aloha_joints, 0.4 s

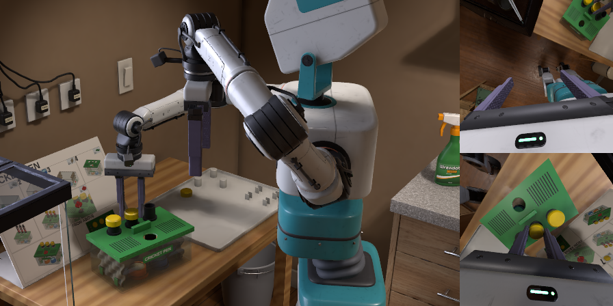R joints 85 28 -92 79 -93 85 -42, 536 -149 156, 0 0 -100, 100 5 0, 40. L joints 156 48 -110 109 140 -106 60, 300 220 499, 0 0 -100, 0 -100 0, 128. Torso joints 401. Base. Camera 135 1490 1063, 8 -91 -40, -100 -9 2
[2.714, 0.846, -1.923, 1.909, 2.437, -1.842, 1.050, 1.00, 1.490, 0.486, -1.610, 1.374, -1.629, 1.481, -0.730, 0.31, 0.401, 0.000, 0.000, 0.000]

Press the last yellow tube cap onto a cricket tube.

[2.715, 0.845, -1.922, 1.908, 2.438, -1.842, 1.050, 1.00, 1.490, 0.487, -1.610, 1.376, -1.631, 1.480, -0.729, 0.40, 0.402, 0.000, 0.000, 0.000]
